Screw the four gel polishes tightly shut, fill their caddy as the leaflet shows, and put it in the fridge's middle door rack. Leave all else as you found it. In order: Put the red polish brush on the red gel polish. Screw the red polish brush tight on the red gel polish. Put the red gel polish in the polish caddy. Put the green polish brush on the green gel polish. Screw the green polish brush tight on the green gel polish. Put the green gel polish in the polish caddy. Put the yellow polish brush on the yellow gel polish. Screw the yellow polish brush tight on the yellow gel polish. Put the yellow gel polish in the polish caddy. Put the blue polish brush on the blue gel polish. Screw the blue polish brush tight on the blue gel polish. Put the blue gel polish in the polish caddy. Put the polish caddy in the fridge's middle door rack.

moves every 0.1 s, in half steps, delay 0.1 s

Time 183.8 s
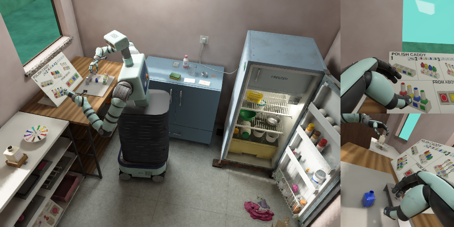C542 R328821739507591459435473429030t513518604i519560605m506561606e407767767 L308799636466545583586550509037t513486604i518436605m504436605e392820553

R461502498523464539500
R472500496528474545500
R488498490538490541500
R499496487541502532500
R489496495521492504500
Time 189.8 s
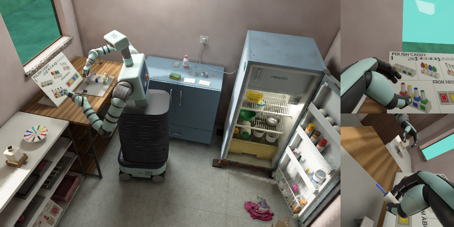C542 R319813707477597490462481409013t513525604i519552605m505551605e403762766 L308799636466545583586550509037t513486604i518436605m504436605e392820553

R502570435490516475500t499511497i500496499m500494498
R503576466494510487500
R503570488
R502550497
R503532499502500501500
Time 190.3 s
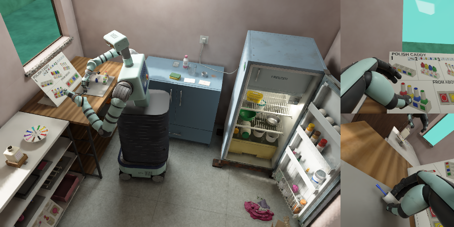C542 R320833695492599486449483415013t512526604i520552605m505551606e393775760 L308799636466545583586550508037t513486604i518436605m504436605e391820553

R503516499
hold
hold
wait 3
R500496500
hold
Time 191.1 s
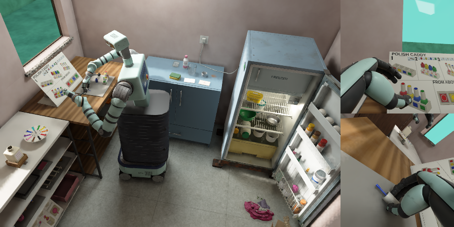C542 R320835695491599487449484415013t512526604i520552605m505551606e393776759 L308799636466545583586550508037t513486604i518436605m504436605e391820553

hold
hold
Rt501505499i500498500m500496499
Rt499500500i500499500m500499500
R503494499t500499500i500501500m500501500
Rt500499500i500502500m500502500
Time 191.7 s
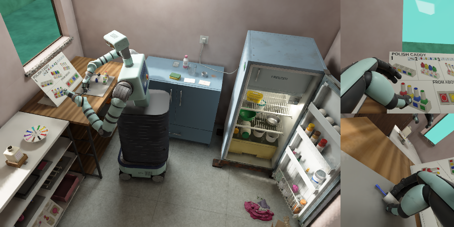C542 R320835695491599487449484415015t512524605i520552605m505552606e393776759 L308799636466545583586550508037t513486604i518436605m504436605e391820553

R501496498t500498500i500503500m500503500
R501494498t500498500i500503500m500503500
R501474498t500494500i500506500m500508499
R500454500498500496500t501495500
R492460509490496479500i500504500m500504499
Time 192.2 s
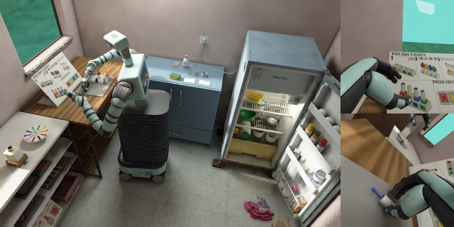C542 R320832695492599486449484415025t512520605i520558605m505558606e393775760 L308799636466545583586550508037t513486604i518436605m504436605e391820553

R482476517479492463500
R475486517473492456500
R475490517473492454500
R477492516475492455500
R481492514476492460500
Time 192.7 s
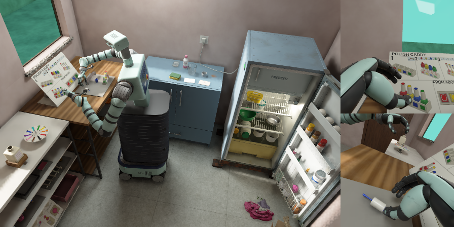C542 R315827700529589466449485415030t513518605i520560605m505560605e383776753 L308800636466545583586550509037t513486604i518436605m504436605e391820553

R486494510482494469500
R493496507488496478500
R498496503496498488500
hold
hold
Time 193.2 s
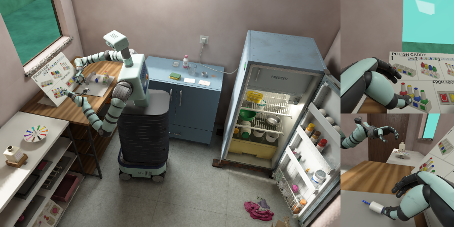C542 R312825702549576457449484415030t512518605i520560605m505560605e370777740 L308799636466545583586550509037t513486604i518436605m504436605e392820553

hold
hold
R504498498
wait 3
R515514491500504500500t500503500
R528530482500508500500t501507499i500498500m500498500
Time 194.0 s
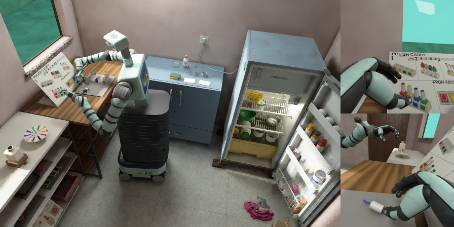C542 R312826701549576457449485415030t512518605i520560605m505560605e370777740 L308799636466545583586550508037t513486604i518436605m504436605e392820553

R528530482t500502500i500499500m500499500
R523524484t500499500
R519524481
R515520484
R511510490499502502500
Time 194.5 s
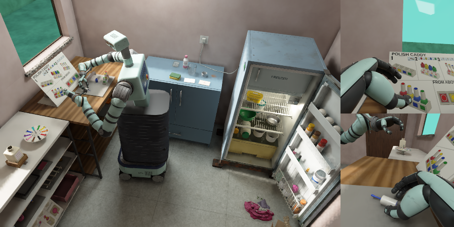C542 R318835697548576455446485417027t513520604i520559605m505559605e376782744 L308799636466545583586550508037t513486604i518436605m504436605e392820553

hold
R504496498500500500500
hold
Rt500502500i500498500m500498500
Rt500505500i500496500m500496500
